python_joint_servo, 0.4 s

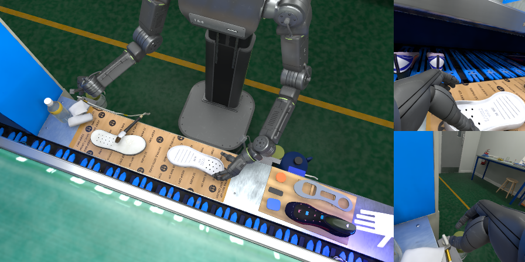R joints 4 12 26 74 -37 -79 131, 356 -566 61, 31 -39 -87, -78 -62 0, 8, tips 13 24 104, 13 54 105, 5 37 62, -8 34 55, -18 33 50. L joints 0 21 -11 82 75 -39 -6, 475 144 83, 1 -76 -64, -100 -1 0, 81, tips 13 10 103, 18 -89 104, 3 -90 105, -11 -90 102, -24 -88 86. Torso joints 854. Base. Camera 781 188 1252, -33 -14 -93, -34 94 -2
right.servo_j([0.077, 0.218, 0.453, 1.297, -0.651, -1.371, 2.289])
right.gripper.move(0.008)
right.move_thumb(0.013, 0.024, 0.104)
right.move_index(0.013, 0.054, 0.105)
right.move_middle(0.005, 0.037, 0.062)
right.move_ring(-0.008, 0.034, 0.055)
right.move_little(-0.018, 0.033, 0.050)
left.servo_j([-0.006, 0.364, -0.199, 1.437, 1.316, -0.683, -0.097])
left.gripper.move(0.081)
left.move_thumb(0.013, 0.010, 0.103)
left.move_index(0.018, -0.089, 0.104)
left.move_middle(0.003, -0.090, 0.105)
left.move_ring(-0.011, -0.090, 0.102)
left.move_little(-0.024, -0.088, 0.086)
torso.move(0.854)
base.move(0.000, 0.000, 0.000)

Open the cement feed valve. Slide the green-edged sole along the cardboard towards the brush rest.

right.servo_j([0.177, 0.234, 0.481, 1.065, -0.713, -1.249, 2.356])
right.move_thumb(0.013, 0.025, 0.104)
right.move_ring(-0.009, 0.034, 0.055)
left.servo_j([0.029, 0.304, -0.206, 1.286, 1.394, -0.654, -0.263])
left.move_thumb(0.013, 0.009, 0.104)
left.move_index(0.018, -0.088, 0.105)
left.move_middle(0.003, -0.088, 0.105)
left.move_ring(-0.011, -0.089, 0.102)
left.move_little(-0.024, -0.087, 0.086)
torso.move(0.853)
